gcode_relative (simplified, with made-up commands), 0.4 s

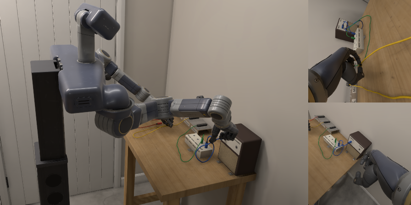R 501 -222 254, -7 20 -98, 94 34 0, 15, tips 18 26 106, 17 68 108, 6 44 74, -10 40 66, -21 39 60. L 543 280 48, 53 1 -85, -30 94 -18, 1, tips 18 -35 106, 21 -56 108, 7 -46 62, -10 -43 55, -22 -42 50. Base. Camera -156 -1070 867, 37 84 -41, 93 -37 7

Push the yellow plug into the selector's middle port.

T1 G91 G1 X0.0 Y0.0 Z0.0 A0.0 B0.0 C0.0 S15.1
T2 G91 G1 X13.7 Y-29.1 Z21.5 A-9.1 B8.6 C8.3 S0.0
